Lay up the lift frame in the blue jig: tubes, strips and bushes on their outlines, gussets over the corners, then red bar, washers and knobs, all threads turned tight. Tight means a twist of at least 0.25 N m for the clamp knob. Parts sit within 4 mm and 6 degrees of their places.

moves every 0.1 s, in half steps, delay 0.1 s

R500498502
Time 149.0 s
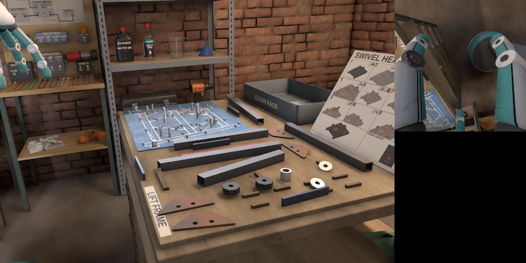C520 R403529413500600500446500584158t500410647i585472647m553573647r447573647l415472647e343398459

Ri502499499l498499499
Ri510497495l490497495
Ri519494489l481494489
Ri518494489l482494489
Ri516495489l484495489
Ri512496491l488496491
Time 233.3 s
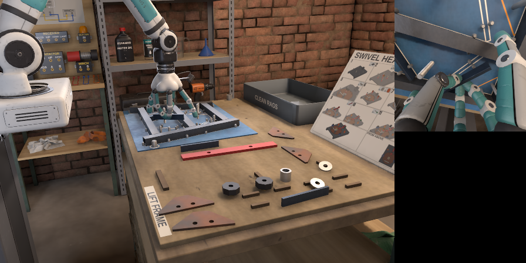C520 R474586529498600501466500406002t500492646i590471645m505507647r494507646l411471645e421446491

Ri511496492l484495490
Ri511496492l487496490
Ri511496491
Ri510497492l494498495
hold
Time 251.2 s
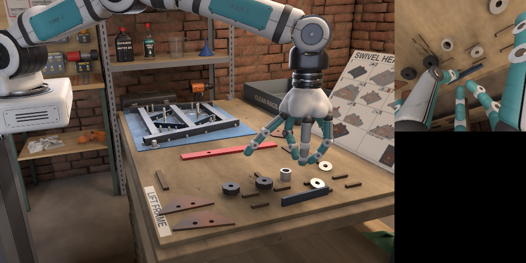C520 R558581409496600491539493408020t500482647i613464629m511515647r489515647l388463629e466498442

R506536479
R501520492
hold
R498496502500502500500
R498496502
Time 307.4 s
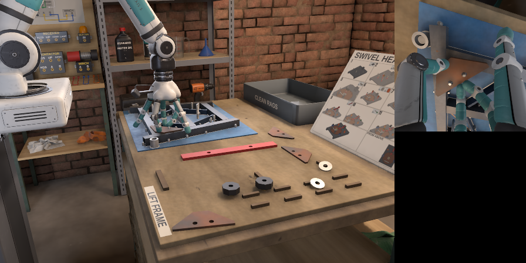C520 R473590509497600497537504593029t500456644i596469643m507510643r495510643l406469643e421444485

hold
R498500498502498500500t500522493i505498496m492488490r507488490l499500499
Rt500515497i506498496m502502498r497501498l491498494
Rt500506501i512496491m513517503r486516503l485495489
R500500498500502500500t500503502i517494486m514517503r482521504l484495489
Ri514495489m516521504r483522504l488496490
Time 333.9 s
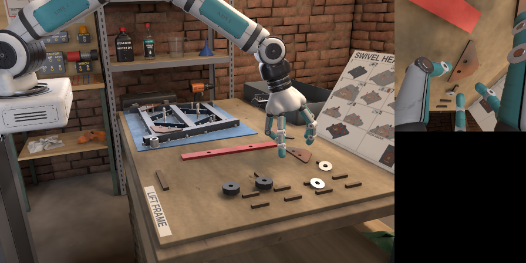C520 R567588461530595493593469481054t500466646i613463629m520528646r479529646l387464629e460477466

R496504497t500511500m494491500r507490500
R496506497t500511500m493491500r507490500
R498516500500502498500t500505500m494492500r507491500
R498524500t500505500m497496500r503496500
R498528500t500501499m499499499
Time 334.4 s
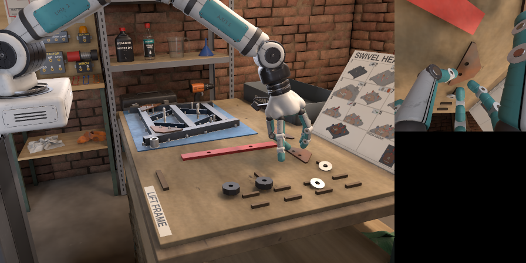C520 R567592461530595493593469480025t500479647i613463629m512516647r488517647l387464629e461479466

R498522498t500508497i498501502m496495497r503495497l501500502
R498512500t500501500i501500500m499499500r501498500l500499500
R498502500t500504499i499500501m498497499r503496498l501500501
Rt500509495i495502504m494492495r506492495l505502505
Rt500516490i494502505m491487491r510487491l506502505
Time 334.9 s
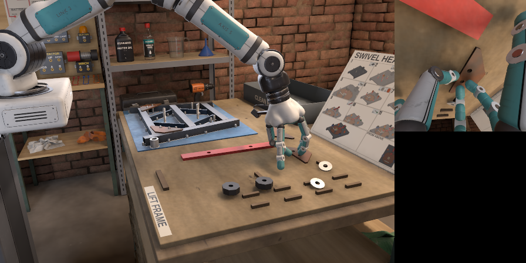C520 R567595461531595493593469480013t500486644i611464630m509513645r491512644l388464630e462481466

R500498500t500510494i494502505m494492495r506492495l506502505
R509498504t500490506i504499496m504506505r496507505l497499497
R521498508l494498495
R527498509
R527498509t500493503i502499499
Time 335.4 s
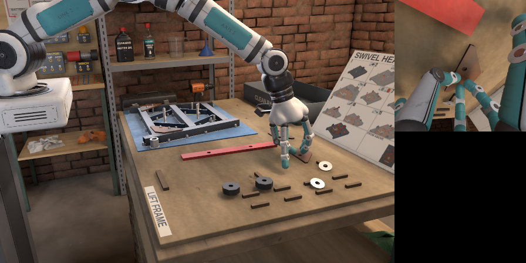C520 R571595462531595493593469480014t500487644i611464630m510512646r491513646l388464630e463483467

R523494506t500494503
R517486505t500494503i500499500m500501500
R508474501
R500468500t500500501
R498476500t500502499i503500497
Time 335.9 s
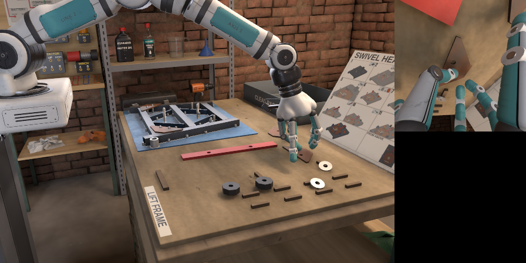C520 R575590464531595493593469480021t500480648i610464632m510514647r490514647l387463629e464486468

Ri503500498
hold
Ri503499497
R498496498502502500500t500499500m501502500r499501500
R496482497504510501500t500495500m503504500r497504500
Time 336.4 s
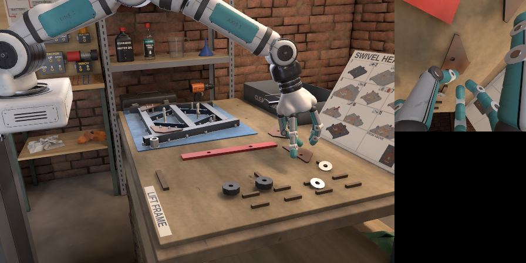C520 R576589464531595493593469480020t500482646i612464630m510514647r490514647l387463629e464485468

R496470499508522501500t500492500m505507500r495507500
R494472501514540501500t500490500m506509500r493509500
R494482499518554501500t500489500m507510500r493510500
R494490499520560504500t500489500m507510500r493510500
R492496499520562504500t500488500m508510500r493510500
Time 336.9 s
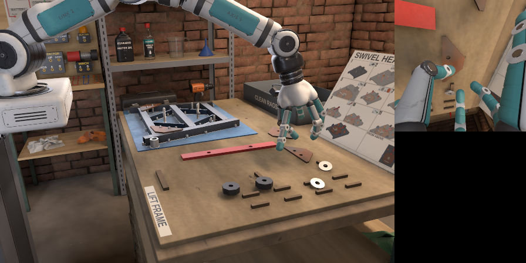C520 R575584464527596495580475446044t500469647i613463629m517524646r482524647l387463629e463484467

R492498499518566503500t500488500m507510500r493510500
R492498500517568505500t500488500m507510500r493510500
R492498500517566505500t500489500m507510500r493510500
R492498499517566505500t500489500m507510500r493510500
R492496499515568505500t500489500m507510500r493510500
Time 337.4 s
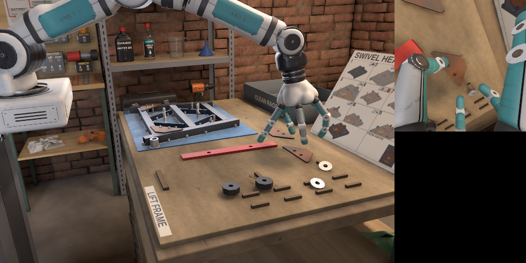C520 R573584464519598497532490406080t500451647i613463629m528539647r472539647l387463629e465486467

R492498500513568505500
R492498500513568505500m503504500
R492498500513568505500
R492498499511568506500
R492498499509568506500
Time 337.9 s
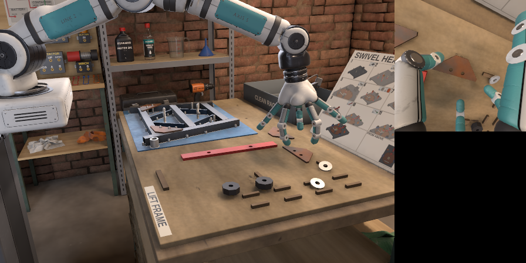C520 R571584464512599499461504408099t500442647i613463629m534547647r466547647l387463629e466490466

R492498500509568506500
R492500500509566508500
R492504499507564507500
R494506499505560505500
R494510499505548505500
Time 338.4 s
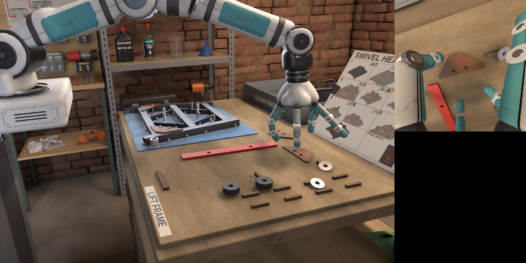C520 R569585464506600500414505449099t500442647i613463629m534547647r466547647l387463629e467493466

R494516499503532505500
R496510499502516502500
hold
R498498500
hold
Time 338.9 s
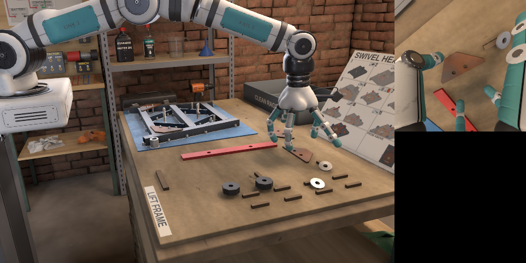C520 R569587464503600502407504463099t500442647i613463629m534547647r466547647l387463629e468496465

R498502500
R496518497
R494534497
R496536497500502500500
R498528500
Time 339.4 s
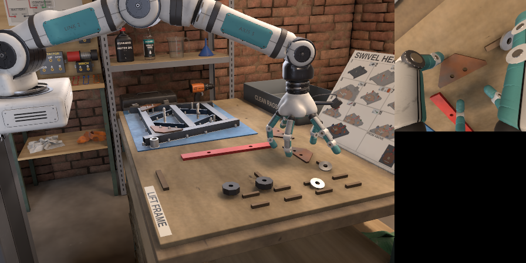C520 R568593463503600501407504463099t500442647i613463629m534547647r466547647l387463629e469498465

R498522500
R498516500
R498514500
hold
Rm501500501
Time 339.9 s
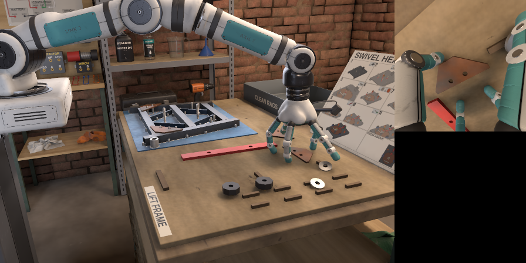C520 R568596463502600501407503464100t500442647i613463629m533547646r466547646l387463629e470502465

Rr499500501
Rt500502500m500498501r501498501
Rt500505500m497495500r503495500
Rt500509500m495493500r505493500
R498512500t500511500m493490500r507490500
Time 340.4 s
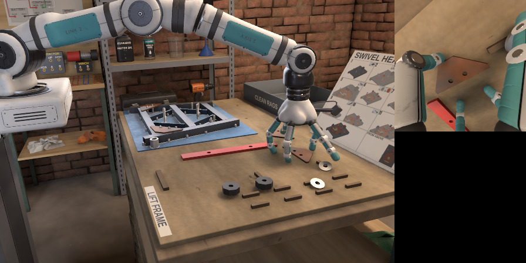C520 R568596463502600501407502464095t500447647i613463629m533546646r466546646l387463629e470502465

Rt500511500
Rt500498500m493490501r507491501
Rm493490501r507491501
Rm493490500r507491500
Rm493490500r507490500
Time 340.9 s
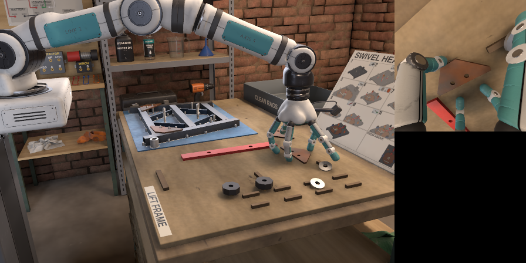C520 R568596463502600500407502464081t500449647i613463629m528538647r472538647l387463629e470502465

Rm492490500r508490500
Rm493490500r507490500
Rm493490500r507490500
Rm493490500r507490500
Rt500501500r505493500
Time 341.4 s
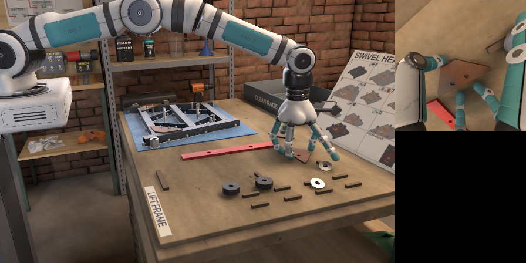C520 R568596463502600501407502464063t500448647i613463629m519527647r481527646l387463629e470502465

Rt500510498i498501502m497495498r503496498l501500501
Rt500523495i494502505m492489494r508490494l504501503
Rt500533489i494502505m487482488r513482488l506502506
Rt500527490i494502505m488483490l506502505
Ri494502505r509485491l506502505
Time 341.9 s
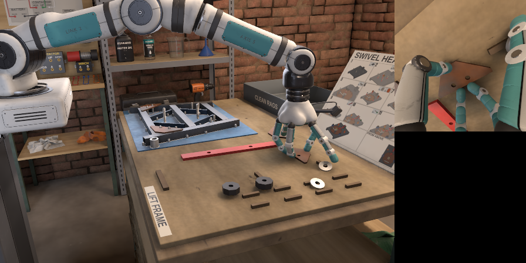C520 R569597463504600501407504464037t500463644i608465633m510519643r490518643l392465634e470501465

Ri494502505m492483491r509484491l506502505
Rt500522491i494502504l506502505
Rt500523490i494502504m492483490r508483490l506502504
Rt500524489i493502504m491483489l503501502
Ri493502504r508483490
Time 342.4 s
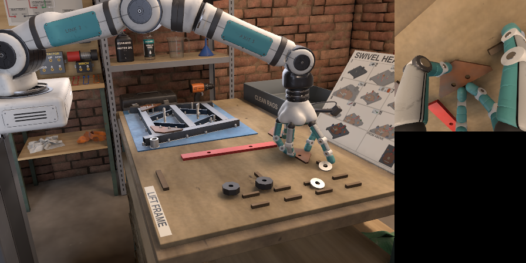C520 R569597463504600501407504464035t500463644i599468640m509518643r491518643l401468640e470501465

Ri493502504l503501502
R494504499i493502504l504501502
R496496499
R496484499l503501502
R496462501r508483489l504501502
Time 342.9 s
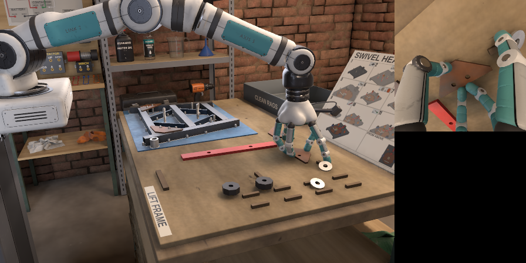C520 R569597463503600501407504463035t500463644i590471645m509518643r492517643l405469642e470501465

R495442505
R486432518498496498500l502501501
R478434532500494500500l502501501
R466444551500492500500
R459458565500490500500
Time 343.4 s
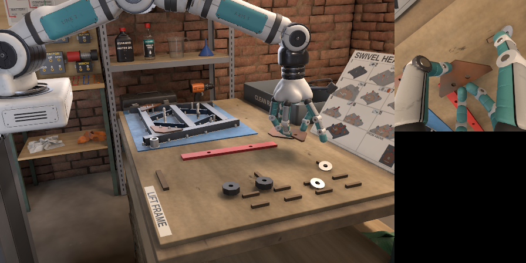C520 R565582469504600501408504461035t500463644i590471645m509518643r492517643l408470644e466489467

R454468573500490500500
R451476576500488502500
R450482580500488502500
R447488584500488500500
R445492585502486500500
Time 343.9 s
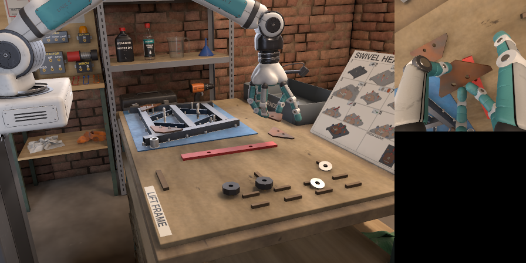C520 R551575492504600501414504450035t500463644i590471645m509518643r492517643l409470645e456472478

R445492587502486500500
R445496587500486500500
R443498587500486500500
R444498589502486500500
R444496589502488500500
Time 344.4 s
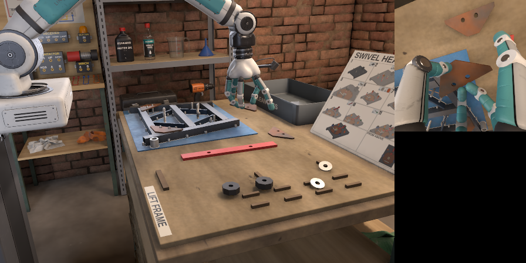C520 R535575517504600502421504438035t500463644i590471645m509518643r492517643l409470645e447464488

R445496587500488500500
R443498587500486500500
R442498589502486500500
R445498587502486500500
R445498585502486500500
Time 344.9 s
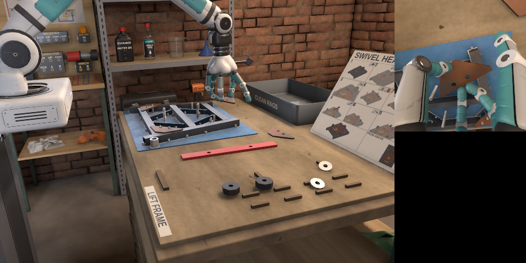C520 R521575540503600502429504430035t500463644i590471645m509518643r492517643l409470645e441462496

R447498586502486500500
R447500584500488500500
R448504582500488500500
R449506578502488500500
R451510574502488500500
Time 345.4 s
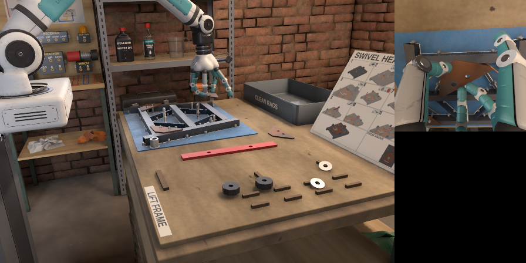C520 R506576566503600503439504421035t500463644i590471645m509518643r492517643l409470645e435463508

R454514571502488500500
R457520565502490500500
R469528547500492500500
R483528527
R492518511502498500500
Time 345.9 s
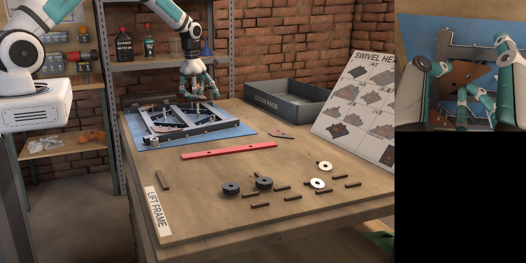C520 R496583582503600503446504416035t500463644i590471645m509518643r492517643l409470645e433468517

hold
hold
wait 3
R499496496
R499496494
hold
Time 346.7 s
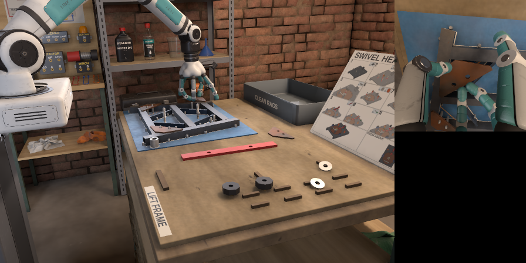C520 R496584582503600504447504416035t500463644i590471645m509518643r492517643l409470645e433468517

hold
hold
R500504500500498500500
R500512502
R500514502500498500500
R500512500
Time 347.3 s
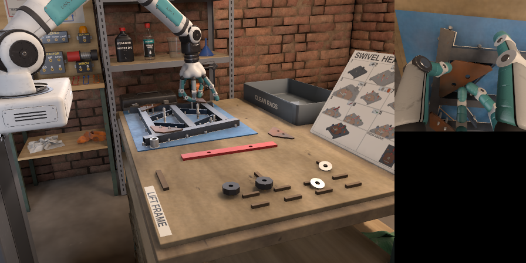C520 R496586582502600503447504415035t500463644i590471645m509518643r492517643l409470645e434469518

R500512498
R498512498
R498508498
hold
hold
